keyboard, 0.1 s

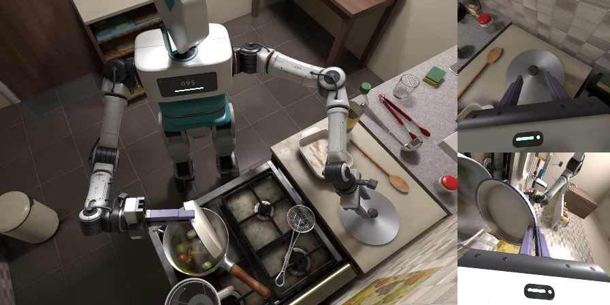R -114 773 223, 99 12 8, 9 -94 32, 8. L 479 985 319, 62 77 -16, -25 1 -97, 60. Base. Camera 1978, -1 88 48, 100 1 0

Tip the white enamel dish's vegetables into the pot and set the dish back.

R> d3 w2 k1 j1 x8
